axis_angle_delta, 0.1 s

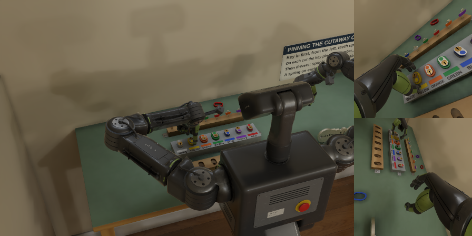R 447 -344 954, 0 0 -100, 58 81 0, 50, tips 15 14 124, 24 79 125, 6 79 125, -10 40 66, -22 39 59. L 489 96 862, -2 -2 -100, -100 1 2, 48, tips 15 -15 124, 23 -78 126, 6 -78 125, -10 -40 65, -21 -39 59. Base. Camera -745 488 1998, 75 -20 -63, -29 -96 -4

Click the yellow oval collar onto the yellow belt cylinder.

right position: 0.0 0.0 0.0; rotation: -0.74 -0.68 0.02 0.1; gripper: 5.0; thumb: 0.0 0.0 0.0; index: 0.0 0.0 0.0; ring: 0.0 0.0 -0.1; little: 0.0 0.0 0.0
left position: 0.0 0.1 0.5; rotation: 0.01 0.01 -1.00 13.9; gripper: 2.3; thumb: 0.0 -1.3 0.0; index: 0.0 1.3 0.0; middle: 0.0 1.3 0.0; ring: 0.0 0.0 0.1; little: 0.0 0.0 0.1
base: 0.0 0.0 0.0
